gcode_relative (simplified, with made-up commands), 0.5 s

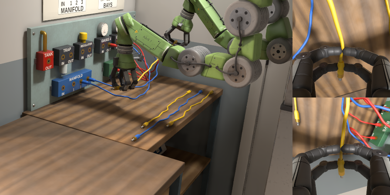R 503 -261 197, 32 -3 -95, 93 20 31, 0, tips 18 -8 129, 18 7 129, -18 11 128, -18 -13 129. L 527 147 79, -3 1 -100, -91 42 3, 0, tips 18 9 129, 18 -6 129, -18 -12 129, -18 11 128. Base. Camera -218 1524 589, 40 -86 -32, -89 -45 9

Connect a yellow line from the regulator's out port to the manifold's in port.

T1 G91 G1 X51.6 Y123.9 Z14.6 A1.1 B-1.2 C29.1 S0.0
T2 G91 G1 X49.1 Y40.5 Z11.3 A0.7 B1.5 C-26.9 S0.0
T2 M100 (middle) 0.0 0.6 1.0
T2 M100 (ring) 0.0 -1.0 0.0
